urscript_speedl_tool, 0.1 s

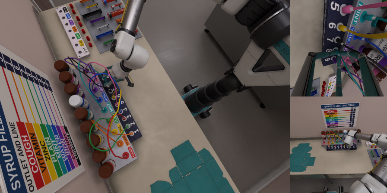R -164 710 270, -56 82 -7, -82 -57 -10, 9, tips 0 -13 199, 8 7 200, -8 6 199. Base. Camera 784, 6 96 26, 100 -7 0

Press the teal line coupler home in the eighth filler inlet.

speedl(in_tool([0.000, 0.000, 0.000, 0.00, 0.00, 0.00]), a=5)
rq_move(218)
set_thumb([0.000, -0.024, 0.007])
set_index([0.034, 0.017, 0.004])
set_middle([-0.033, 0.017, 0.008])
set_base([0.000, 0.000, 0.00])
